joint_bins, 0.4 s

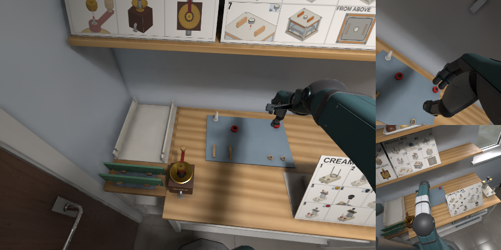R joints -58 16 99 28 0, 354 499 323, 0 0 -100, 53 85 0, 37, tips 15 21 124, 22 72 125, 4 73 125. Torso joints 706. Base. Head 72 54. Camera -37 242 787, 18 55 -81, 95 -31 0

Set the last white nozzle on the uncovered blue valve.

128 128 128 128 128 98 128 128 128 128 128 128 128 128 128 128 128 128 168 128 128
